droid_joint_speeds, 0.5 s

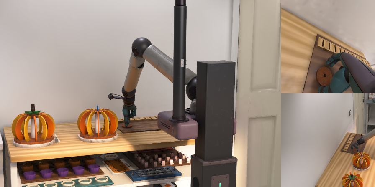R joints -40 58 -29 87 -12 13 61, 646 155 33, 0 0 -100, 94 -35 0, 68, tips 15 5 124, 24 88 126, 6 89 125, -10 40 66, -21 39 60. Torso joints 771. Base. Camera -1805 968 637, 93 -34 -17, -34 -94 0

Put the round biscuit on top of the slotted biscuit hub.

[0.00, 0.02, 0.00, -0.01, 0.01, -0.01, 0.00, 0.39, 0.000, 0.012, 0.000, 0.000, -0.008, 0.000, 0.000, -0.011, 0.000, 0.000, 0.000, 0.000, 0.000, 0.000, 0.000, 0.000, 0.000, 0.000, 0.000]
